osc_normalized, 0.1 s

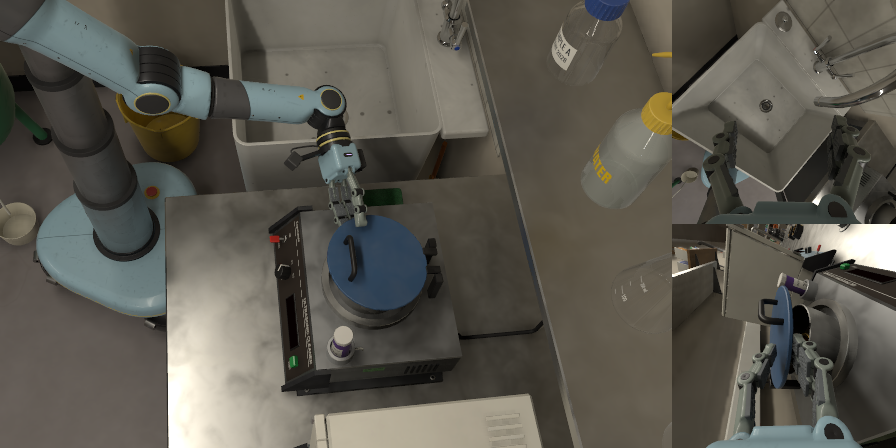R 566 -449 203, 16 -96 -23, -39 15 -91, 21. L 601 241 276, 41 0 -91, 64 -71 29, 104. Camera 390 -1029 1378, 11 44 -89, 99 -11 6

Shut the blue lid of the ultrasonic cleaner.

[-0.007, -0.003, -0.039, 0.018, -0.035, 0.004, 0.60, 0.000, 0.000, 0.000, 0.000, 0.000, 0.000, -1.00]
